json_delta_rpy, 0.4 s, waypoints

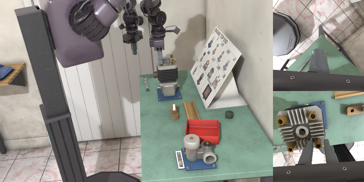R 429 -4 206, 0 0 -100, -47 -88 0, 23. L 427 321 151, 0 0 -100, 97 25 0, 0. Base. Camera -166 -1191 755, 31 83 -47, 91 -41 -11

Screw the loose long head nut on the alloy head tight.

{"right": {"position": {"x": -0.5, "y": -0.4, "z": 0.3}, "rotation": {"roll": -0.1, "pitch": 0.1, "yaw": 0.0}, "grip": 0.00}, "left": {"position": {"x": -0.1, "y": -0.1, "z": 0.1}}, "base": {"forward": 0.1, "left": -0.1, "turn_left": 0.0}}
